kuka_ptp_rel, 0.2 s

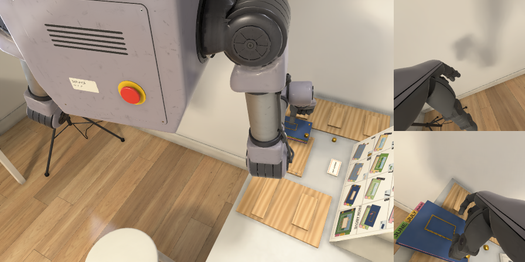R joints -2 10 89 -1 -54 19, 466 -357 816, -3 1 -100, 96 -26 -3, 27, tips 15 17 108, 24 75 109, 5 43 74, -11 40 66, -27 38 59. L joints 0 21 100 19 -62 4, 487 386 893, 0 0 -100, -100 0 0, 96, tips 15 12 123, 26 -105 124, 5 -106 125, -16 -106 122, -40 -102 103. Torso joints 644. Base. Camera -405 -270 1619, 65 23 -73, 29 -96 -5

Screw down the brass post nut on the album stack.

R: PTP_REL {A1 0.02, A2 -0.08, A3 -0.20, A4 -0.07, A5 0.19, A6 0.00}
R: GRIP(26.8)
